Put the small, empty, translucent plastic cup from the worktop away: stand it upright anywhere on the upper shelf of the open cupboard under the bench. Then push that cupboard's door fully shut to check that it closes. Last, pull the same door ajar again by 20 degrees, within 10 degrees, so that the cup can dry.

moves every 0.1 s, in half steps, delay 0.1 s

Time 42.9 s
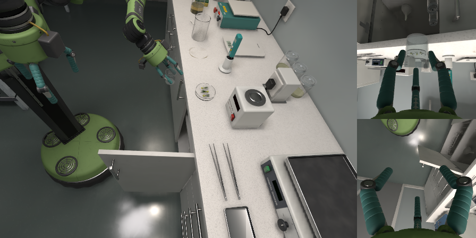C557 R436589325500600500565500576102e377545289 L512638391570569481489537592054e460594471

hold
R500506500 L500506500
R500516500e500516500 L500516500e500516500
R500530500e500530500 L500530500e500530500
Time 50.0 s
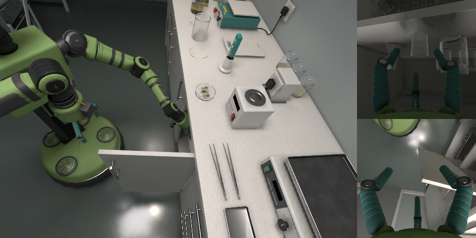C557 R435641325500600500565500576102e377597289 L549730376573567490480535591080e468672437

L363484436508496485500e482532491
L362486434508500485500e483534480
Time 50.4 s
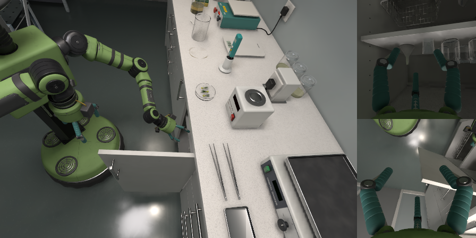C557 R436641325500600500565500576102e377597289 L527727366579561494481533593080e465677435

L360492433509512482500e474544460
L360490435508516480500e472544459
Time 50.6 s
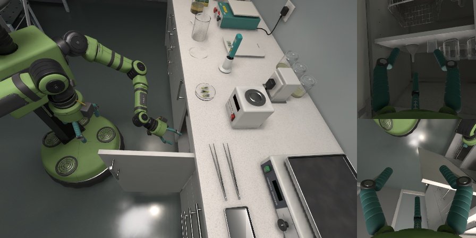C557 R436641325500600500565500576102e377597289 L516727361581558494485531594080e463680432

L360492435506520481500e468544456
L360494435506522481500e466542454
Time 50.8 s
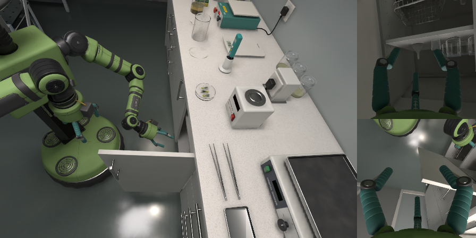C557 R436641325500600500565500576102e377597289 L505726356584554491491530595080e461684429

L360494435506526481500e465542451
L360494435506528481500e462540449
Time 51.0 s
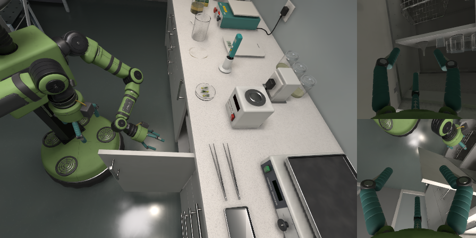C557 R436641325500600500565500576102e377597289 L494726351586550487498528596080e458687425

L358494435506530479500e460538448
L360492435506532479500e456536445
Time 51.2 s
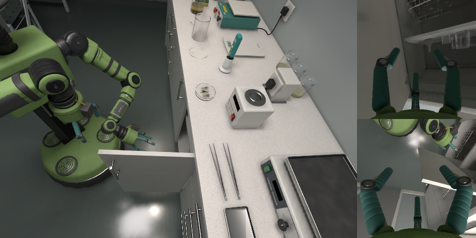C557 R436641325500600500565500576102e377597289 L483725346587545481507526596080e455690421

L360494433503534478500e455534441
L361494430503534478500e452532438
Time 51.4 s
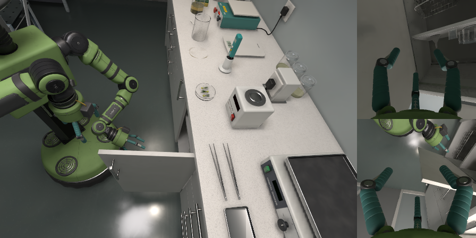C557 R436641325500600500565500576102e377597289 L472724340588540474517524595080e452693417

L362494428503534478500e441534437
L365492423503532478500
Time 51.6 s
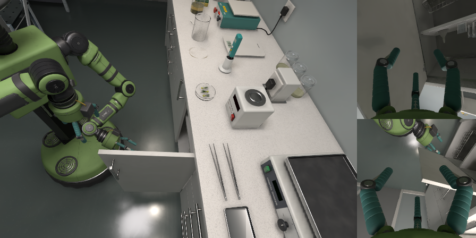C557 R436641325500600500565500576102e377597289 L461724335587535466528522594080e447696411

L367492417503530478500
L375490409503526476500
